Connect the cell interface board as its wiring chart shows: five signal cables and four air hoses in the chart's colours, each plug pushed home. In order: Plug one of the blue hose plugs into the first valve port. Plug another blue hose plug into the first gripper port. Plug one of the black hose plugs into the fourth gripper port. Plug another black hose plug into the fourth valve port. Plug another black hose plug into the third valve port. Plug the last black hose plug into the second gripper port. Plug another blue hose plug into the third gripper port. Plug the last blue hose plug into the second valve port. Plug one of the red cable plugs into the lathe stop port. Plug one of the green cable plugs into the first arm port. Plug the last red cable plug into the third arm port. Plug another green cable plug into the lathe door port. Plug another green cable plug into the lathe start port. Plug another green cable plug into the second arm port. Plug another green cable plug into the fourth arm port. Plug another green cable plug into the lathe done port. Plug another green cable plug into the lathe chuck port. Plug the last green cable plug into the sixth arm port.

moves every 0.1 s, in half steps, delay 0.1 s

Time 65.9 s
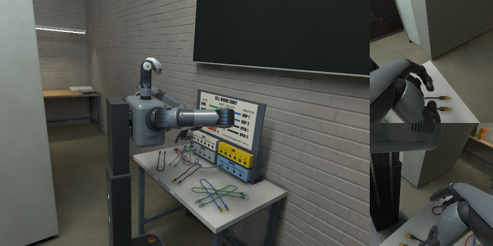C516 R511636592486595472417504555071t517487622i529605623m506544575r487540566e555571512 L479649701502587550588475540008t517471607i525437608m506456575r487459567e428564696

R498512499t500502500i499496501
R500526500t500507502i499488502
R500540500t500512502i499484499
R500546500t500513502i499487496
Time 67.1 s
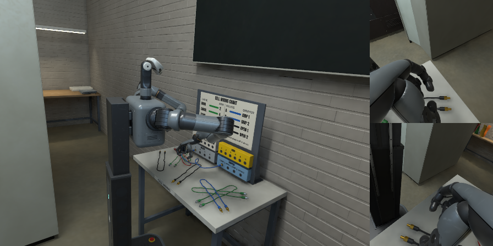C516 R511662592487595471416505554026t517513612i526569609m506544575r487540566e557583517 L479649701502587550588475540008t517471607i525437608m506456575r487459567e428564696

R498548499t500509498
R500548500t500503499i500498499
R499546502t500507498i499492497m500500497r500501498
R500546500t500502500i500501500m500500499r500501500
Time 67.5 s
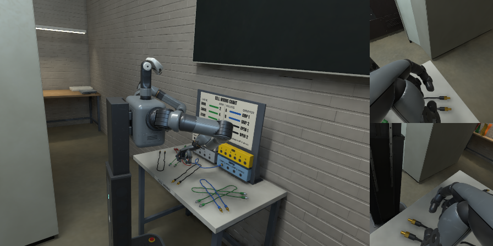C516 R511673592487595471416505554017t517521608i526566608m506544575r487540566e556589519 L479649701502587550588475540008t517471607i525437608m506456575r487459567e428564696

R500542500t500503500i500503501r500500501
R500540500502500501500m500500501
R500536500t500501500m500500501
R498536499
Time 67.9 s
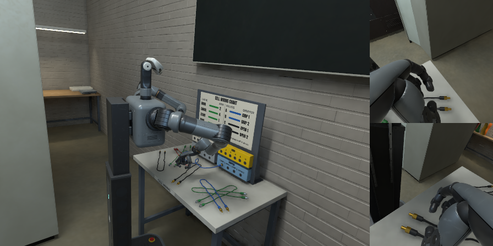C516 R511682592486595472416504554014t517525607i526567609m506544574r487540567e556594521 L479649701502587550588475540008t517471607i525437608m506456575r487459567e428564696

R500534500501500498500
R500532500
R500526500
R500522500
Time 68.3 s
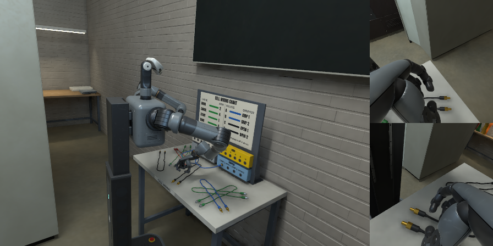C516 R511689592487595472416504554013t517526607i526567609m506544575r487540567e555599523 L479649701502587550588475540008t517471607i525437608m506456575r487459567e428564696

hold
R500504500
hold
hold
R493520484506494511500
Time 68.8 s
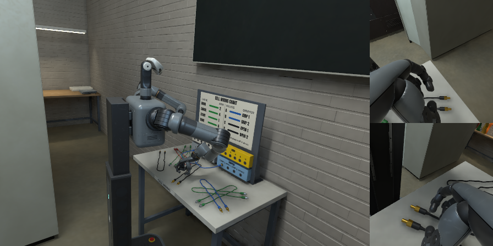C516 R511691592487595472416504554013t517526607i526567609m506544575r487540567e554601523 L479649701502587550588475540008t517471607i525437608m506456575r487459567e428564696

R487542472513490522500
R487550472512492520500
R492544482508494512500
R495538492
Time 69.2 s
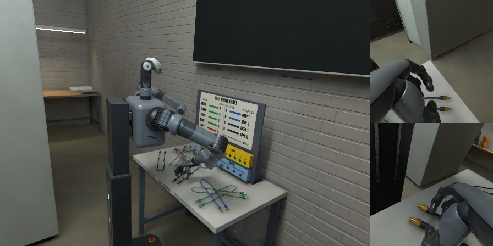C516 R509699588478595477413491549013t517526607i526567609m506544575r487540567e551609519 L479649701502587550588475540008t517471607i525437608m506456575r487459567e428564696

R498532499
R499518502
hold
hold
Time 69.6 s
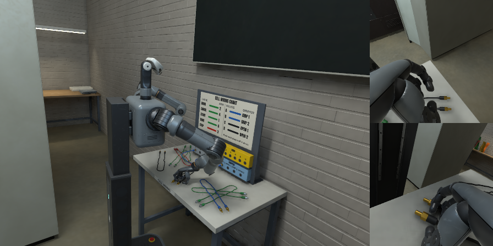C516 R508705587476595478413489548013t517526607i526567609m506544575r487540567e549614520 L479649701502587550588475540008t517471607i525437608m506456575r487459567e428564696

hold
R501500498499500497500t500503500i500497500
R500502500496500494500t500505500i500495500
R502502501497500492500
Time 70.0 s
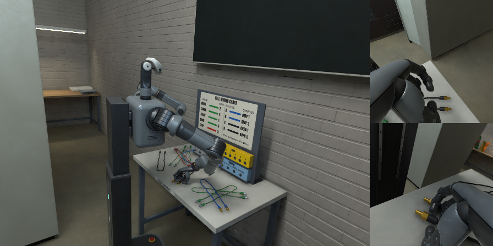C516 R508705587477595478413489548012t517526608i526567609m506544575r487540567e549613520 L479649701502587550588475540008t517471607i525437608m506456575r487459567e428564696

R503500499497500492500i500495500
R501500496496500494500i500501500
R501502496497500492500t500501500i500501500
R501502498497500492500t500502500
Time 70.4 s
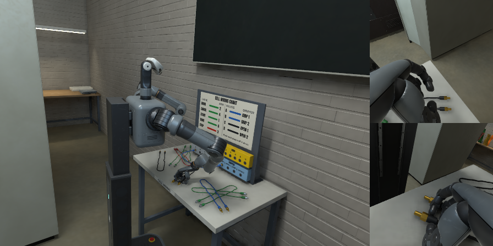C516 R509705587482595475412496548005t518531608i525561609m506544575r487540567e550611521 L479649701502587550588475540008t517471607i525437608m506456575r487459567e428564696

R502500501496500494500t500503500
R502500501496500494500t500504500
R503500499497500492500
R501500498498500495500t500503500
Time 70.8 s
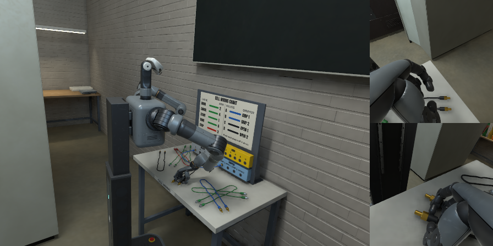C516 R510706586487595473412502548003t518534608i525563609m506544575r487540567e551610523 L479649701502587550588475540008t517471607i525437608m506456575r487459567e428564696

hold
Rt500502500
R500500500t500503500
hold
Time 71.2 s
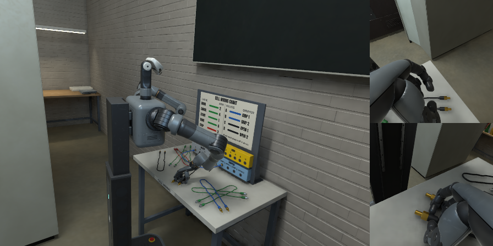C516 R510706586489595472412504548001t518536608i525563609m506544575r487540567e552609523 L479649701502587550588475540008t517471607i525437608m506456575r487459567e428564696

Rt500501498i500496498r500500499
Rm500500498r500500498
Rt500502498i499495498m500500497
Rr500500498
